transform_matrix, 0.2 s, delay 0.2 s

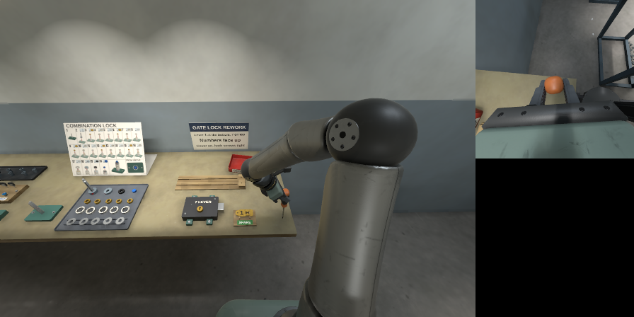R 460 -32 174, 14 -63 -77, -98 -21 0, 32. Camera 16 151 750, 76 1 -65, 1 -100 0
matrix: 0.159 -0.978 0.136 0.460 -0.750 -0.209 -0.627 -0.032 0.642 -0.002 -0.767 0.174; gripper: 0.032

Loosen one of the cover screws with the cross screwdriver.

matrix: 0.194 -0.979 0.062 0.459 -0.924 -0.204 -0.324 -0.037 0.330 0.006 -0.944 0.167; gripper: 0.023
